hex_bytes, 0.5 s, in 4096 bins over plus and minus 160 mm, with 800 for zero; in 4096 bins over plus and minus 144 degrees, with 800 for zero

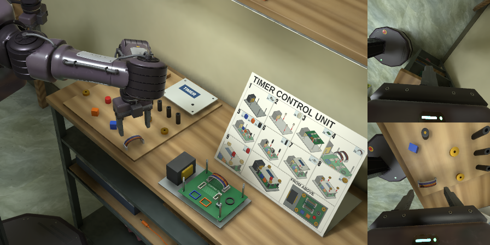R -156 1219 1348, 0 100 0, 90 0 43, 78. L -527 1170 1769, 0 100 -1, 35 0 94, 0. Base. Camera 1307, 0 66 75, 100 0 0

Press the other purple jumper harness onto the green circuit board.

84D7D58DC8007FD7C14437FF7FE7FF800800800FFB800800800
